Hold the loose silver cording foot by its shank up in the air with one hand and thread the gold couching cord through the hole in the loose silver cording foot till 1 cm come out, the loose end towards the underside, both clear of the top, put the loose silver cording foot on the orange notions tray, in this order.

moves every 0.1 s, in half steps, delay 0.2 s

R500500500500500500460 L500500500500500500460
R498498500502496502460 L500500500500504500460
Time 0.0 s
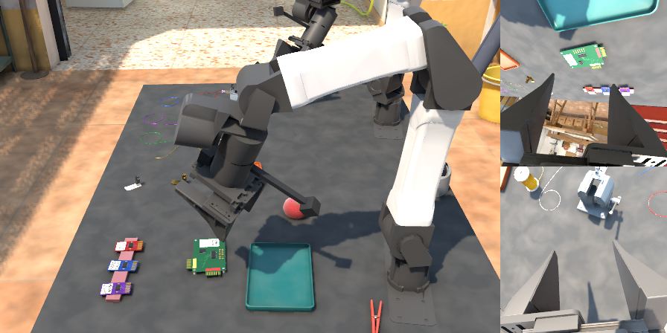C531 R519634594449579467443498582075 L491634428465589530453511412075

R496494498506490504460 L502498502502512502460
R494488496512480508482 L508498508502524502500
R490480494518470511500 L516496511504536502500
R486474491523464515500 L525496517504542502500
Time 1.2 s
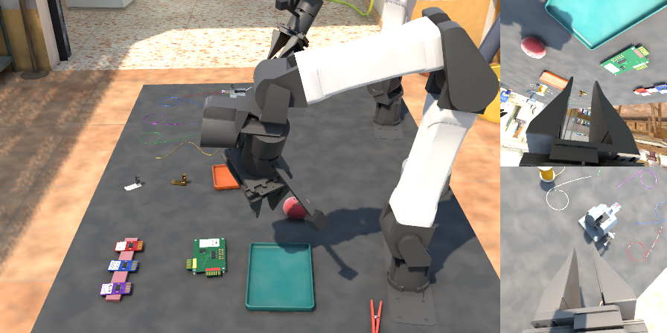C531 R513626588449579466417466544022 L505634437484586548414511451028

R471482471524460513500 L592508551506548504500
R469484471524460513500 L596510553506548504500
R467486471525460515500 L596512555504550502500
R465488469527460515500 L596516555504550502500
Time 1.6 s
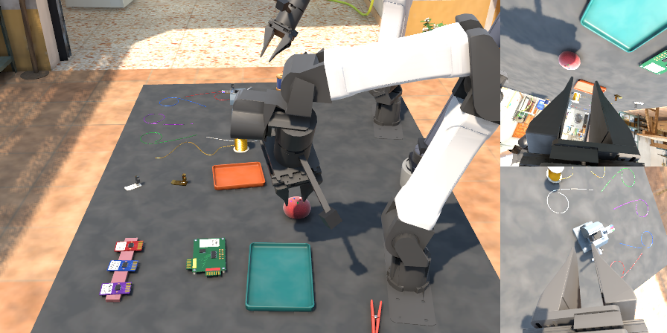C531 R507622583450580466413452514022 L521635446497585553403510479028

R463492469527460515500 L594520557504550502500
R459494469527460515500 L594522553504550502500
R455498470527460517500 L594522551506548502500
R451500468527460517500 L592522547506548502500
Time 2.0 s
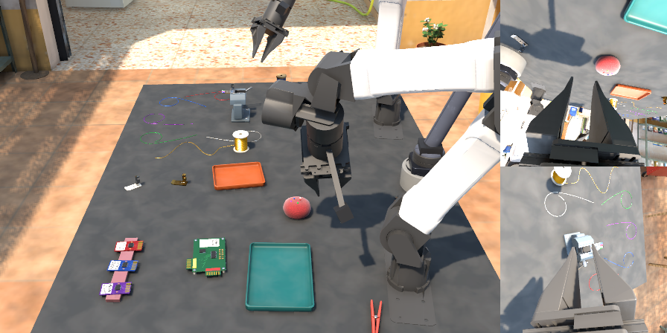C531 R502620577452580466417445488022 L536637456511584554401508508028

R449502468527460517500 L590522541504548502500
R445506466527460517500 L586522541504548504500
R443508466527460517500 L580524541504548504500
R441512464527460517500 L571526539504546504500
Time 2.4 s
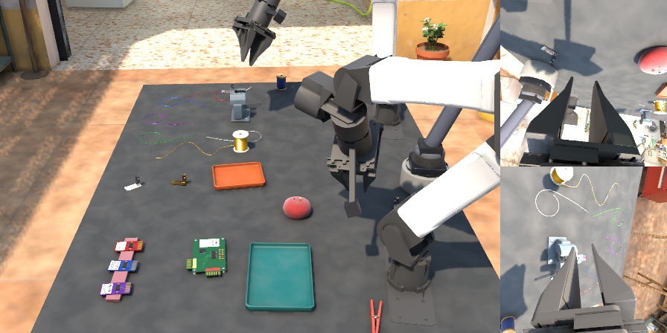C531 R494621571452581466429441461022 L551640464525582551407506535028

R441514462527460517500 L565528534502546504500
R441518460527460517500 L557532528502548504500
R440520458527460517500 L549536522500548502500
R441522460527460517500 L537536517500544502500
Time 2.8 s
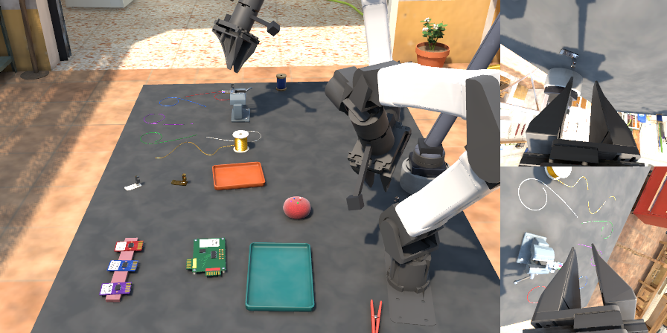C531 R485623565452581467446443438022 L563644471536582545420502560028

R441526460527460517500 L528534509500540502500
R439530460525460517500 L520528505502532500500
R438534458525460517500 L514524502502524500500
R438536458525460517500 L510518502500516500500
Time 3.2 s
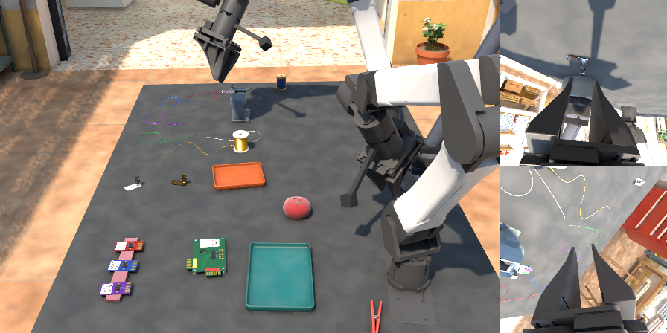C531 R477627559453582468465449422022 L567649473543582537434501575028

R439536460527460517500
R441538460527460517500
R440540458527460517500
R444544454525460517500
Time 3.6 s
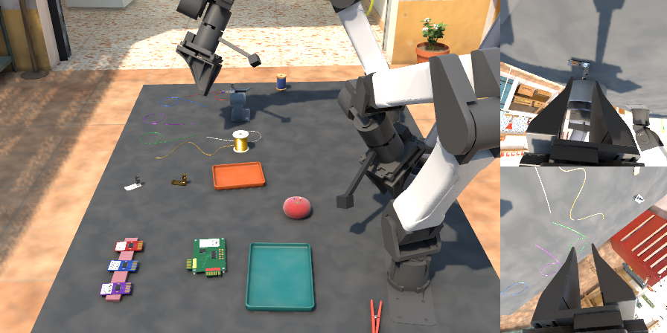C531 R468632552453582468489458410022 L568651473546582534440500580028

R446548452525460517500
R448550452525460517500
R448550452527458517500
R450552452527458517500
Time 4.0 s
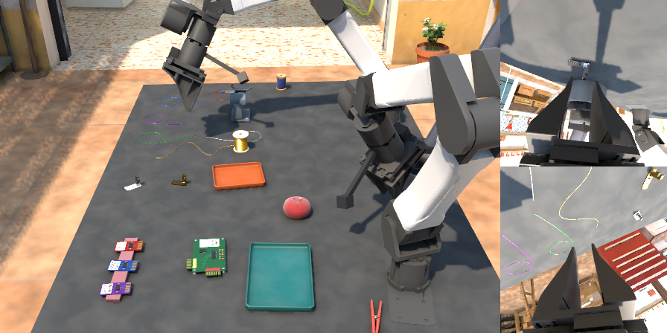C531 R460639545452582469514472405022 L568651473546582534440500580028

R450552452527460517500
R456552456523462517500
R463546463521468515500
R473538471516474511500
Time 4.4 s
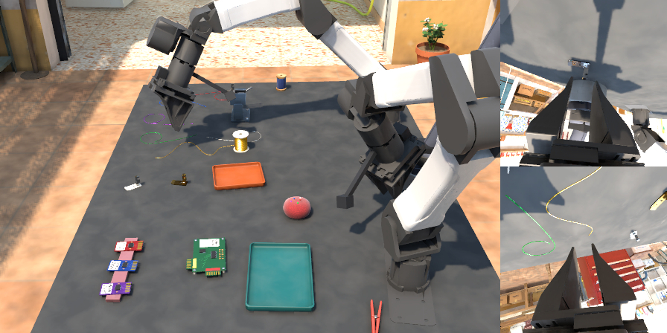C531 R451648536452582469541490409022 L568651473546582534440500580028

R479530477512480510500
R485520485508488506500
R488512490
hold
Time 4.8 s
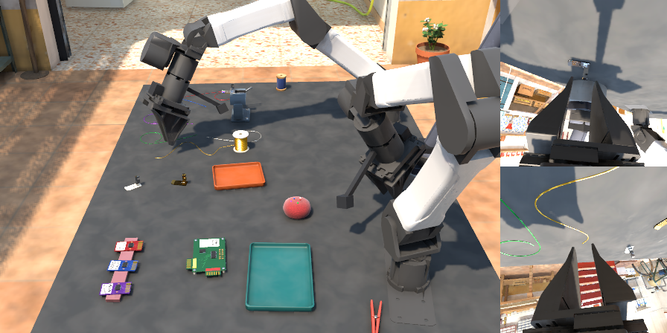C531 R449653533452582470552499415022 L568651473546582534440500580028

R494506494502498502500
hold
R496508496502498502497
R494512492502498504500
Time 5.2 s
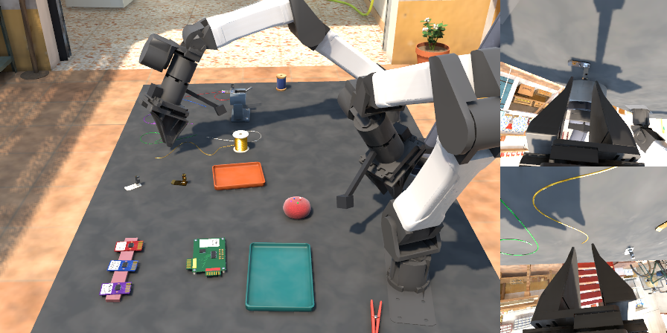C531 R448653532451582470552500415022 L568651473546582534440500580028

R493518484504496508500
R495526480504496510500 L508508502502502498500
R499526482506498508500 L512514506502498498500
R500516488504498506500 L516520509502496498500
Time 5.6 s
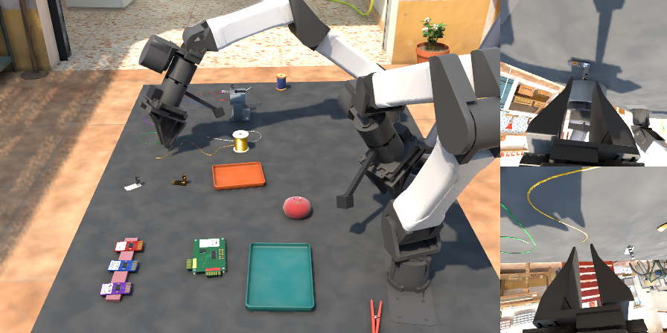C531 R447654531449580470553502415019 L568651473546582534440500580028

R498502492 L516522511502494500500
R496500496 L514524511
R498504496 L512524510502496500500
R498508496 L512522510
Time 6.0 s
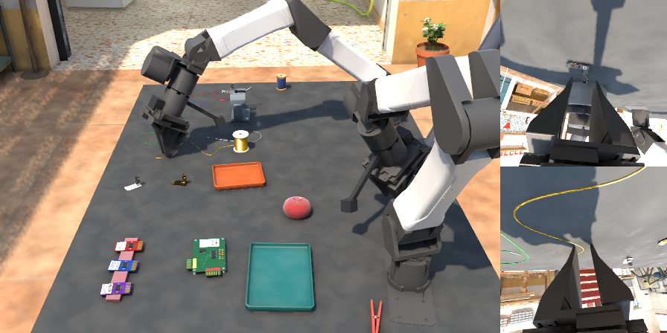C531 R447658529448580471554504416019 L570654475545581536438499579028

R498512498 L510522508
R498518498 L510520506498498502500
R498524498 L506518504
R498528498 L504514502
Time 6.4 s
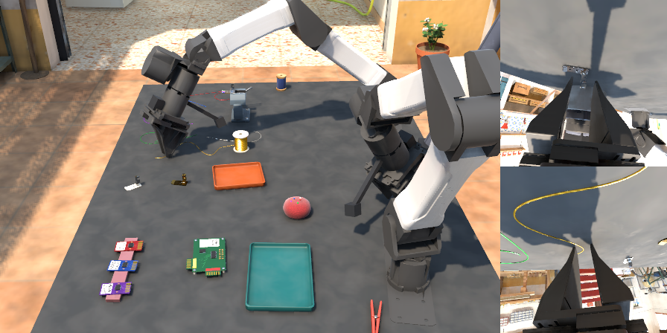C531 R447658529448580471554504416019 L572657477545581538437498578028

R498532498 L502510500496498502500
R498534500
hold
L500504500500498500500
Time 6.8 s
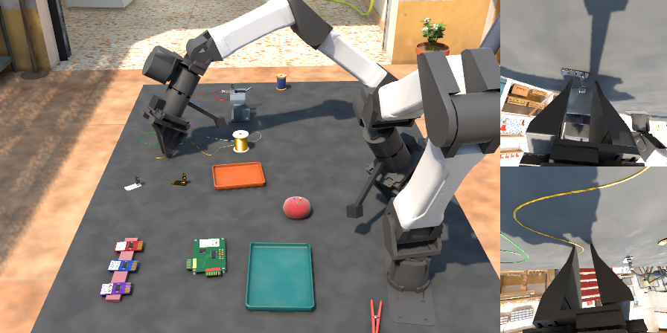C531 R447659529447579471554505416019 L573658478544582537437499578028

R498536498502498500481 L500504500500498500472
hold
hold
hold
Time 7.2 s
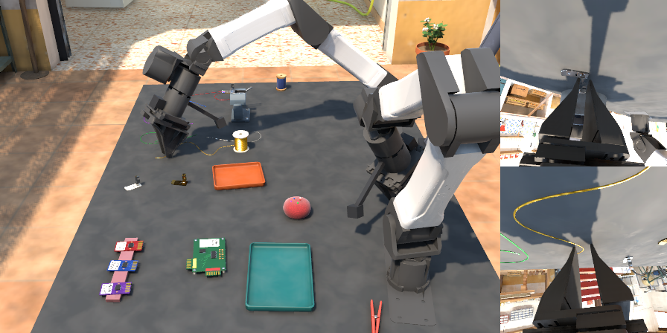C531 R447659529447579470554504416008 L573658478544581538436499577008

R504528504 L498504498
R504504504 L498494498
R506478502504500498500 L498482498500500502500
R508460504 L496464498
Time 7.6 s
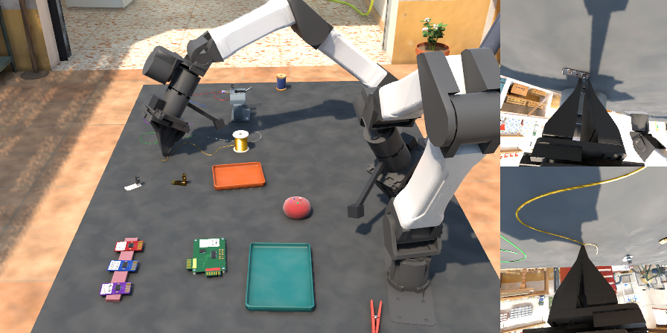C531 R446658529446578470554505416000 L573658478544581538436499577008

R506444502 L496448506504500502500
R504426500 L496434510
R500414500 L498436506
R498422498 L498452504504500502500
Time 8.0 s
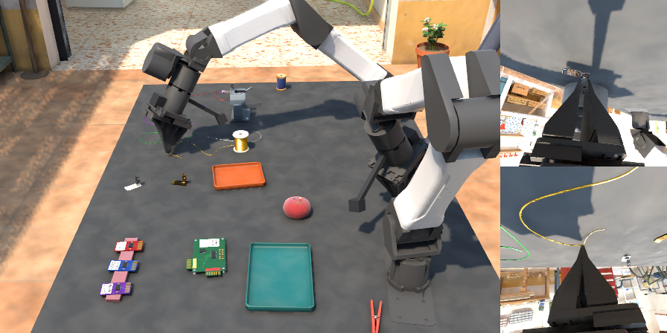C531 R448656529449581471554504416000 L573653477544581537436500577008

hold
hold
hold
hold
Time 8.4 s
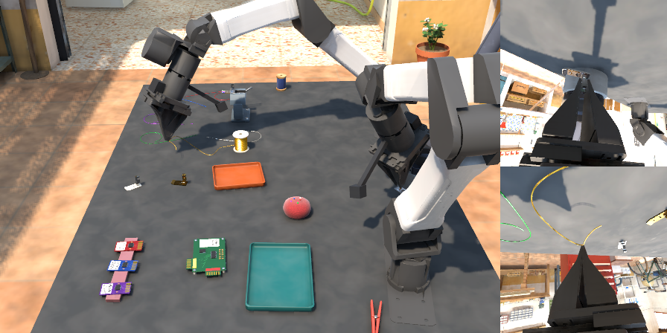C531 R448648529448580471554505416000 L573646478544581538436499577008

R500474498500492508500 L482482509500494500500
R506470496502484512500 L466474513496486496500
R520468489503472516500 L443462520490476492500
R538468487505464518500 L427456521486470489500
R555468478505458520500 L419454521484466487500
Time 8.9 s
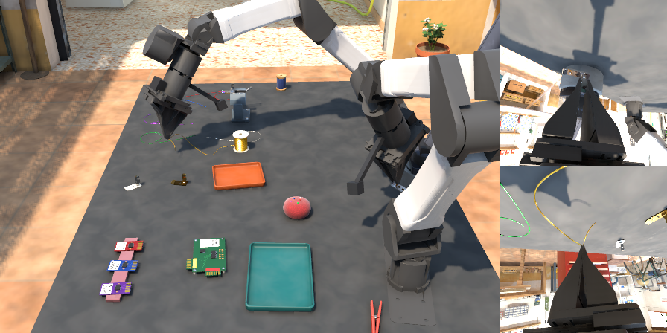C531 R449646529447579469558507419000 L570644479543581539433500574008

R571466471505456522500 L413454517483464485500
R587462467505456522500 L406460511481462485500
R599456464503456522500 L400468506481462485500
R607456466503456522500 L398476502481462485500
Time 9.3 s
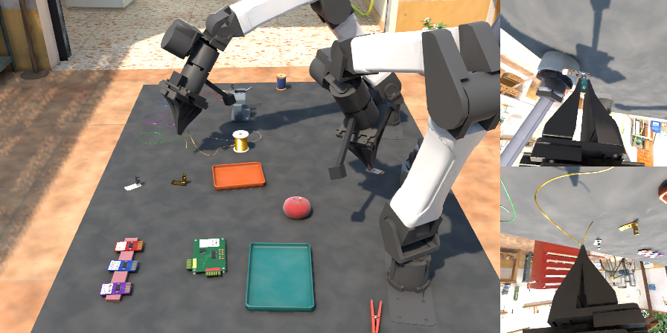C531 R458642526447575459574516435000 L556637482541582539420513558008

R611458468503456522500 L398484500483462485500
R615464468505458520500 L400490500483460485500
R617466464505458520500 L402496497483460485500
R617470462505458520500 L408502497481460483500
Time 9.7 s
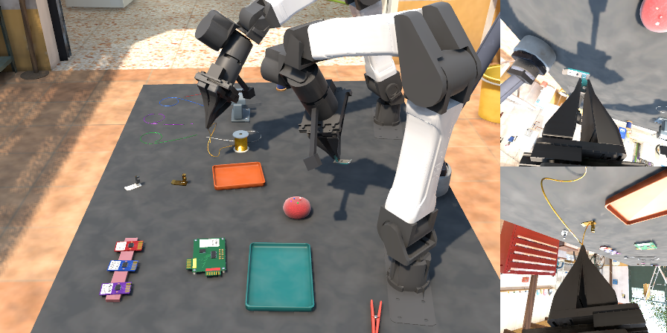C531 R476636521451570448585527455000 L539634482539583539410525537008

R617472460503456520500 L414506499481460483500
R613476462503456520500 L420512505481460485500
R607478464505456522500 L424518511481460485500
R595482471505456522500 L433524522479460485500
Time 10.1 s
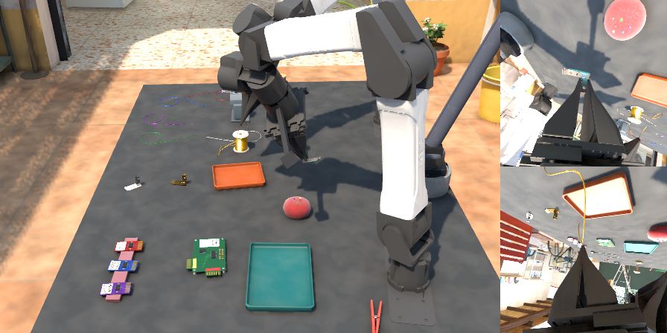C531 R497631514458567438590539480000 L522635482538584540408537511008

R579484477503456520500 L441528534479460485500
R558490486503460516500 L454532552479460485500
R542496493504466514500 L462536565481460485500
R528504497504474510500 L471538575482464487500
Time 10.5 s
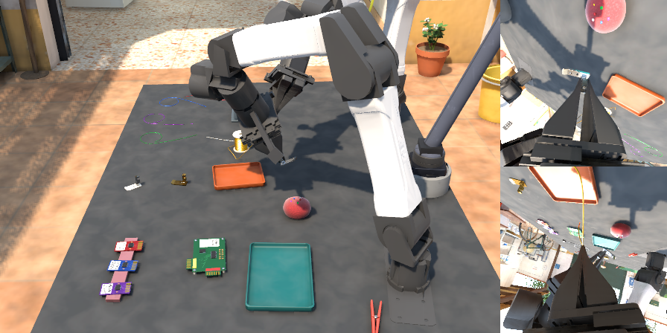C531 R510628510465564432588548500000 L514638487537584539411544489008

R520506499502480506500 L483536579486472489500
L490530568490480492500
L494524552492486494500
L497516532
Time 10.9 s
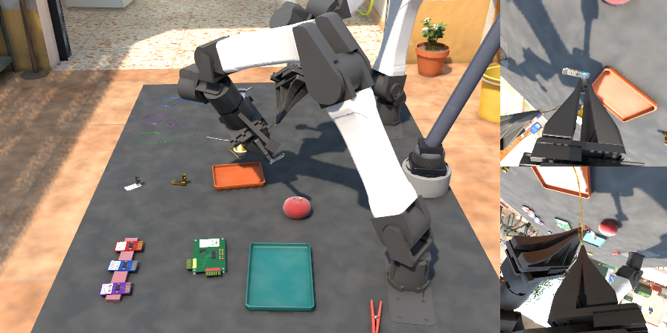C531 R513628509471563428583554514000 L509644500536585539420549466008

hold
R508504504
hold
hold
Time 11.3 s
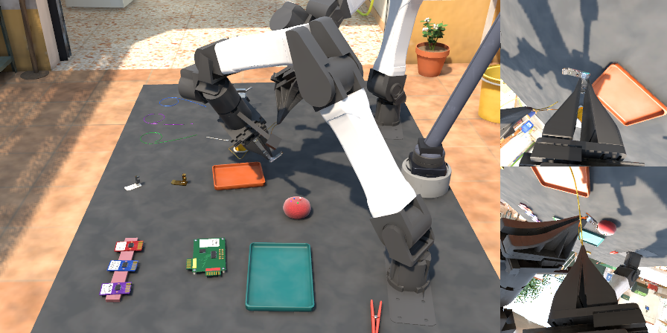C531 R513628509471563428583554514000 L509645503536585538422550463008

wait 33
L496506504
hold
hold
hold
hold
hold
hold
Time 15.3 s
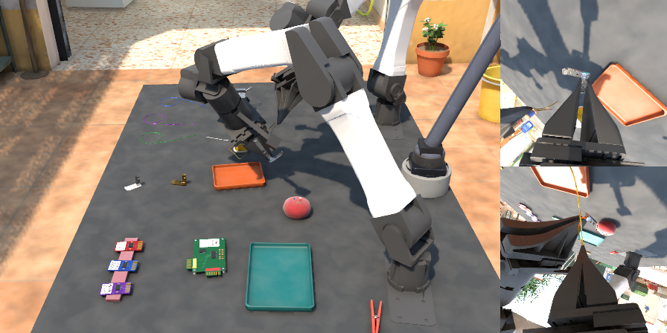C531 R513628509471563428583554514000 L509646503536585538422550463008

hold
hold
hold
hold
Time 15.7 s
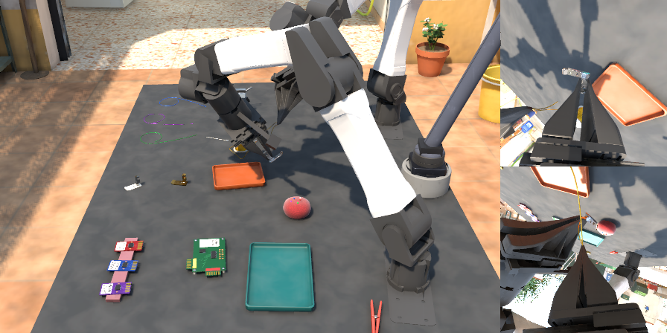C531 R513628509471563428583554514000 L509646503536585538422550463008

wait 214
L493500484
R506502502502498498500 L489496462
R508502502502500492500 L488484430
R510506500503504484500 L486470400
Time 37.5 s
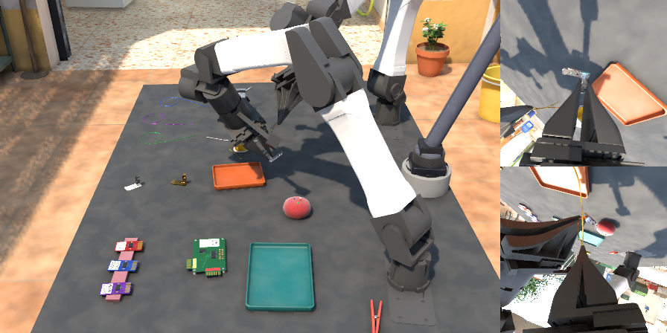C531 R513628509472563428583554514000 L509646503536585538422550462008

R516510491505506472500 L490458392498498502500
R519520485507512464500 L497456404
R531532477509514458500 L505464428
R541546473510514456500 L510476448
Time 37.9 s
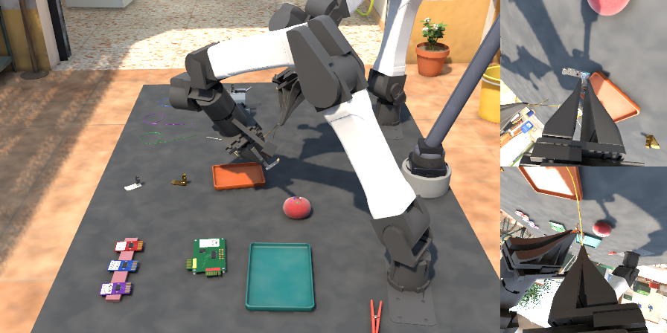C531 R515630510475567430587547514000 L506643490536585538422550462008

R543556474512516456500 L509486468
R539560479515518457500 L505492482500500500500
R529562483517518459500
R520560489517518461500
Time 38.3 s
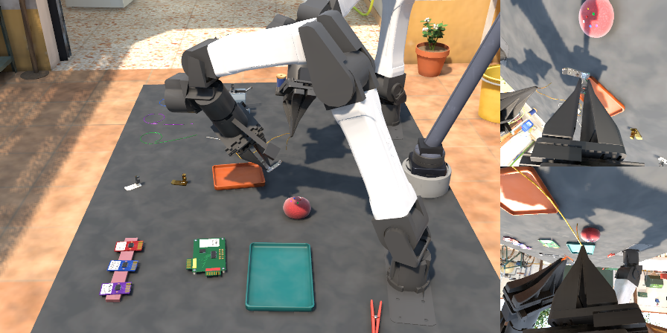C531 R521637506488575435597523508000 L507639480536585538422550462008

R512556502513514474500
R508550514
R507542524
R505542532
